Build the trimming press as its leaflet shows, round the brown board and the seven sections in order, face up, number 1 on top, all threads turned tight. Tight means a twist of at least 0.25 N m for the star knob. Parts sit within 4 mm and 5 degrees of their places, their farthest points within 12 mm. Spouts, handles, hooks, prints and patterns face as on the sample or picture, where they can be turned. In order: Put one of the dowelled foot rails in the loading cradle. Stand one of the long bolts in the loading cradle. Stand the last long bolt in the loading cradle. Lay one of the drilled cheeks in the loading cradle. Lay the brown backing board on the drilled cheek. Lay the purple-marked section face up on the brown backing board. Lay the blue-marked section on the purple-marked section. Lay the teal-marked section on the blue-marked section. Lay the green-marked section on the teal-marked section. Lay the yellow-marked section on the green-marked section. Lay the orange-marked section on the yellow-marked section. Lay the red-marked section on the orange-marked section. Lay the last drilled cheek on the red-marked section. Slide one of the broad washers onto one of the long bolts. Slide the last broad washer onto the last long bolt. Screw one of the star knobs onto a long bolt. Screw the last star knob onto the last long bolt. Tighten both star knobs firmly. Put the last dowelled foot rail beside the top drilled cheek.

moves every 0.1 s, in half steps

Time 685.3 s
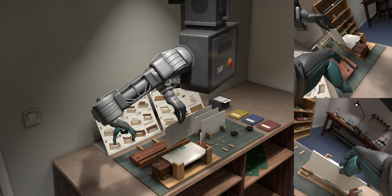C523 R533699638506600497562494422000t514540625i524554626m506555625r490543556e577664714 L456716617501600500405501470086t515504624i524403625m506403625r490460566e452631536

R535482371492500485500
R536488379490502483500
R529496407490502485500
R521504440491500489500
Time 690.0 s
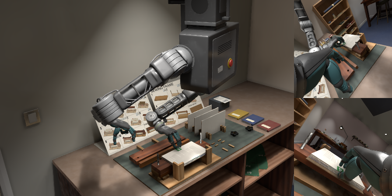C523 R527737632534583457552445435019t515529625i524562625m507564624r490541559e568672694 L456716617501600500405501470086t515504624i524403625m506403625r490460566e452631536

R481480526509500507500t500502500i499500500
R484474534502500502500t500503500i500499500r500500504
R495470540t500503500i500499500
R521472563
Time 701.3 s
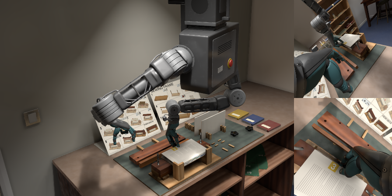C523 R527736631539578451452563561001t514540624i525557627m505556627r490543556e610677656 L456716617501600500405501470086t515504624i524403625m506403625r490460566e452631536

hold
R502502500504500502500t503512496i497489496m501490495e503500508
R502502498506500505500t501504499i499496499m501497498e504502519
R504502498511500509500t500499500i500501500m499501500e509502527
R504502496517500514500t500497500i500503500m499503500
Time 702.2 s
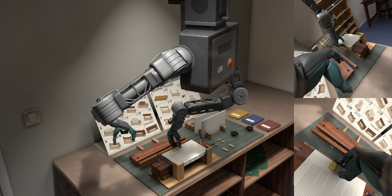C523 R528736630526591468444541572025t514528624i525568626m505567625r490541560e615677660 L456716617501600500405501470086t515504624i524403625m506403625r490460566e452631536

R503498494515498512500t501498500i499501500m502503500r500500506
R500498496506500505500t500503500i500496500m501498500
R500500500i500495500m500496500r500500502
Rm500497500
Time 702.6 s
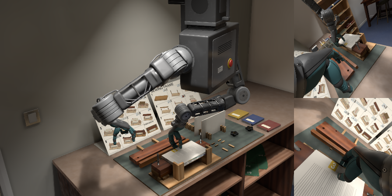C523 R528736630522594474442534574027t515526624i524568625m506568625r490540565e616676660 L456716617501600500405501470086t515504624i524403625m506403625r490460566e452631536

hold
hold
R491484511t500504500i500496500m500496500e493502509
R484470520500496500500e490504517
R483468526502472502500t500504500i500496500m500496500
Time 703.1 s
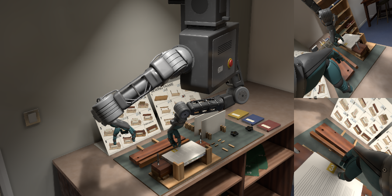C523 R527734631522594474442533574021t515528624i524565625m506565625r490540566e615676661 L456716617501600500405501470086t515504624i524403625m506403625r490460566e452631536

R491478525504446504500i500499500m500499500
R498482532503430506500t501507498i499497499m500497499r500500499
R506482537503424506500t500502500i500499500m500499500r500500501
R515482546503422506500t500507498i500496499m500496499r500500499e513482614
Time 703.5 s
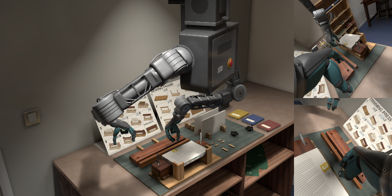C523 R526729639527596488414529542012t516534623i523561625m506561625r490540565e616676676 L456716617501600500405501470086t515504624i524403625m506403625r490460566e452631536

R522484553501422508500t500499500i500501500m500499500r500500501e516470625
R529486560499422508500t500497501i500501501m500501501
R537486563497422508500
R544486569497422508500
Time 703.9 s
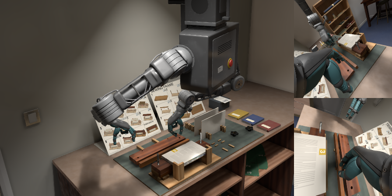C523 R530727649525597501403525497013t515533624i524562625m506561625r490540566e620668702 L456716617501600500405501470086t515504624i524403625m506403625r490460566e452631536

R550486574497422508500
R555488579495422507500
R559490583493422507500
R562492588493424505500
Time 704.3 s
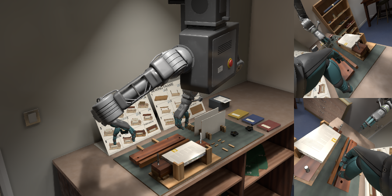C523 R542724667514598510422518440015t515532624i524562626m506561626r490540566e625648726 L456716617501600500405501470086t515504624i524403625m506403625r490460566e452631536

R564492588493424505500
R566494588492426503500
R568494588492430503500
R572494589492430501500
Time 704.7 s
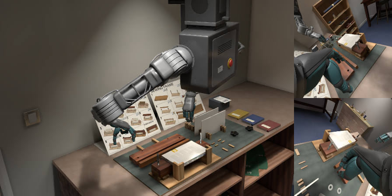C523 R555722685506599511462512408015t515532624i524562626m506561626r490540566e628627737 L456716617501600500405501470086t515504624i524403625m506403625r490460566e452631536

R578496593492424501500
R582498596490420501500
R584498596490420499500
R580502592490422497500
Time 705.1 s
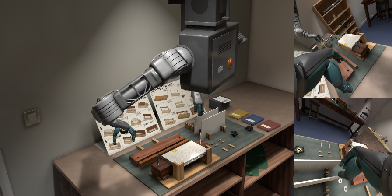C523 R571721704500600505514505401015t515532624i524562626m506561626r490540566e632617738 L456716617501600500405501470086t515504624i524403625m506403625r490460566e452631536

R573506583492424497500
R555508563492434497500
R534510538496448496500
R514510518498466498500
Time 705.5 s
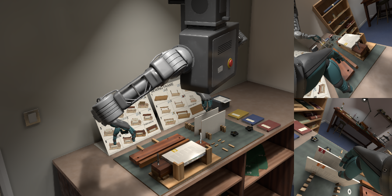C523 R583722717501600500556500417015t515532624i524562626m506561626r490540566e632616738 L456716618501600500405501470086t515504624i524403625m506403625r490460566e452631536

R506506505
R502502502500494498500
hold
hold
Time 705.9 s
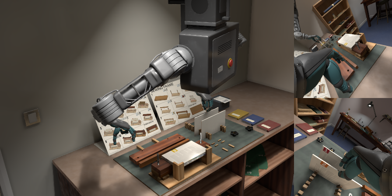C523 R583723718501600500563499422015t515532624i524562626m506561626r490540566e631618739 L456716617501600500405501470086t515504624i524403625m506403625r490460566e452631536

hold
R500514498500502502500t500501500i500498500m500499500
R500530496t500506499i500496499m500497499r500500499
R502534496t500501500i500498500m500499500r500500499
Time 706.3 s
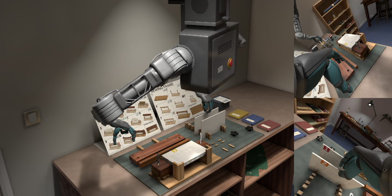C523 R583726718501600499562499421011t515534624i524560626m506560625r490540566e630619738 L456716617501600500405501470086t515504624i524403625m506403625r490460566e452631536

R500528500t500506499i500496499m500497499
R502516502t500499500i500501500m500500501r500500501
Ri500501500m500500501r500500501
Rm500501500
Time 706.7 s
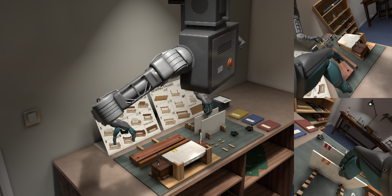C523 R583730718501600499562499421009t515535624i524559625m506559626r490540566e629622738 L456716617501600500405501470086t515504624i524403625m506403625r490460566e452631536

R500500500
hold
hold
hold
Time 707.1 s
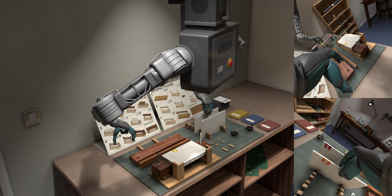C523 R583730718501600500562499421010t515534624i524559625m506560625r490540566e629622738 L456716617501600500405501470086t515504624i524403625m506403625r490460566e452631536

Ri500499500m500499500
Rt500504500i500495500m500495500
hold
Ri500495500m500495500
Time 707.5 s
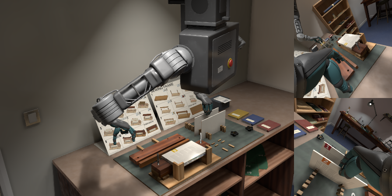C523 R583730718501600500562499421004t515537624i524556625m506556625r490540566e629622738 L456716617501600500405501470086t515504624i524403625m506403625r490460566e452631536

Rt500503500i500495500m500495500
Rt500502499i500498499m500499499
Rt501509497i499497498m500497498r500500498
Rt502516494i498495497m499495496r500500497
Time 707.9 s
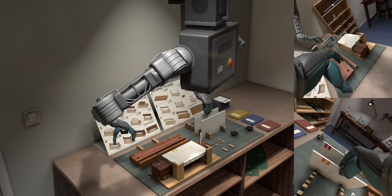C523 R583730718501600500562499421000t515538624i524554625m507554625r490540565e629622738 L456716617501600500405501470086t515504624i524403625m506403625r490460566e452631536

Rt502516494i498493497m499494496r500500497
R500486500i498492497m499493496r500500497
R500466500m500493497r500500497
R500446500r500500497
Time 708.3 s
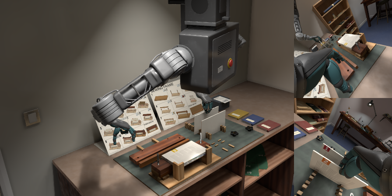C523 R583727717501600500562499421000t515539623i523554625m506554624r490540562e630620738 L456716617501600500405501470086t515504624i524403625m506403625r490460566e452631536

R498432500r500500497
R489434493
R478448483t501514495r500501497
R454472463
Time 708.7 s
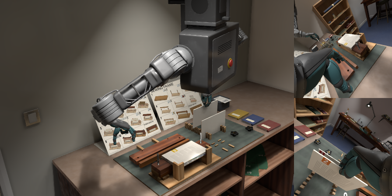C523 R581715716501600500562500421000t515539623i523554625m507554625r490541558e633613739 L456716617501600500405501470086t515504624i524403625m506403625r490460566e452631536

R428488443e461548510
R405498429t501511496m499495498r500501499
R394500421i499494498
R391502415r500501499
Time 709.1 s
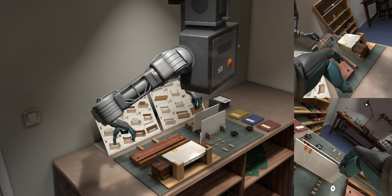C523 R561713701501600500562499421000t515544622i523552625m506551624r490542556e622626740 L456716617501600500405501470086t515504624i524403625m506403625r490460566e452631536

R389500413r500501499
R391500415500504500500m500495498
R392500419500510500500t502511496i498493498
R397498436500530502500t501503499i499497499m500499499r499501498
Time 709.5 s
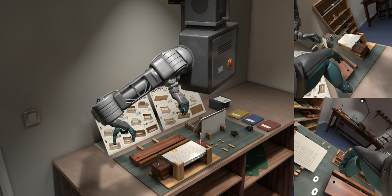C523 R539713684501600500558499419000t515544623i523551625m506550624r490543555e602643737 L456716617501600500405501470086t515504624i524403625m506403625r490460566e452631536

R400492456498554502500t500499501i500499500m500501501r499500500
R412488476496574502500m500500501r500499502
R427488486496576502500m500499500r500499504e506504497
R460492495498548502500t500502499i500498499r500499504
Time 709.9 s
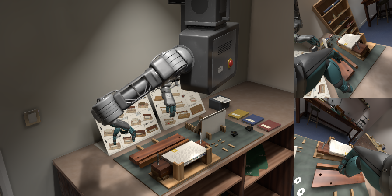C523 R522711678500600498515498401000t515541624i523552625m506551625r490542558e596648734 L456716617501600500405501470086t515504624i524403625m506403625r490460566e452631536

Rr500499503
hold
R502500500500500500500
R514492504t500499500i500501500m500502500r500500502
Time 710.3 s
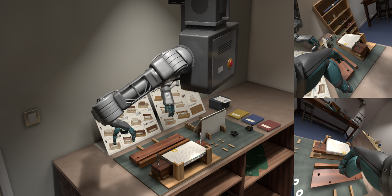C523 R522711678500600498512498401000t515542623i524551625m506551625r490541560e597648734 L456716617501600500405501470086t515504624i524403625m506403625r490460566e452631536

R533486510t500493501i500507501m500508501r500499504
R570488524t500489501i501512501m500512501r500499505
R599494533500498500500t500490500i500511500m500511500r500499504
R618500540504490500500t500494500m500506500
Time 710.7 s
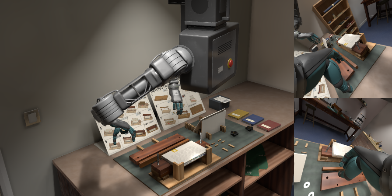C523 R534709682500600498512498401014t515532624i524562626m506562625r490540565e609641737 L456716617501600500405501470086t515504624i524403625m506403625r490460566e452631536

R624506540506482501500
R626512541508476501500
R628514541510472501500
R626516539512468501500
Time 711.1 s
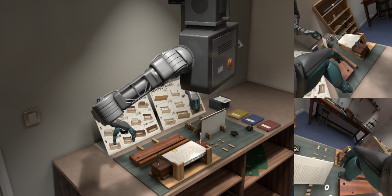C523 R560710691498600504528504404019t515530624i524564625m506564625r490540566e627625738 L456716617501600500405501470086t515504624i524403625m506403625r490460566e452631536

R624518538514464502500
R621524536514462504500
R613526535513462506500
R586528526511468505500
